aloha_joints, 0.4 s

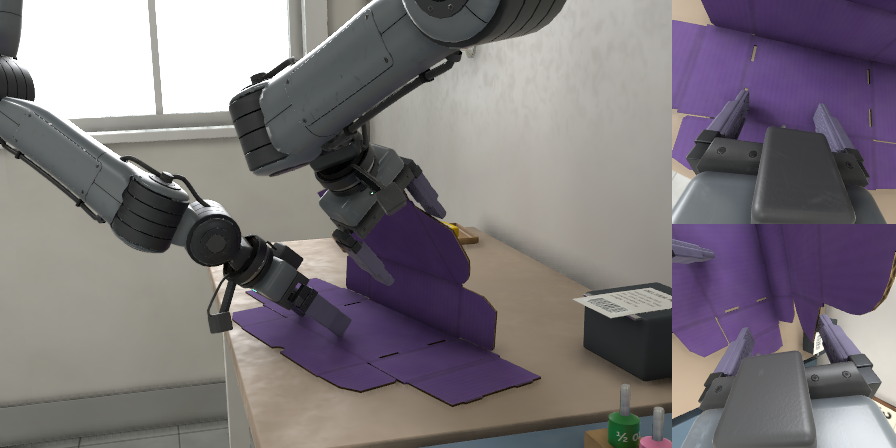R joints 7 50 -92 120 66 -49 -51, 293 -193 954, 68 1 -73, 73 -14 67, 94. L joints -15 4 -59 76 44 -16 13, 297 -20 821, 74 -13 -66, -17 -99 0, 94. Torso joints 630. Base. Camera -390 -854 1182, 64 74 -21, 75 -66 -3
[-0.262, 0.073, -1.022, 1.324, 0.772, -0.283, 0.222, 1.00, 0.127, 0.865, -1.600, 2.102, 1.155, -0.855, -0.889, 1.00, 0.630, 0.000, 0.000, 0.000]

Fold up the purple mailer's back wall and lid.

[-0.259, 0.072, -1.015, 1.301, 0.753, -0.295, 0.235, 1.00, -0.239, 0.597, -1.428, 1.657, 1.354, -0.221, -0.972, 1.00, 0.629, 0.000, 0.000, 0.000]
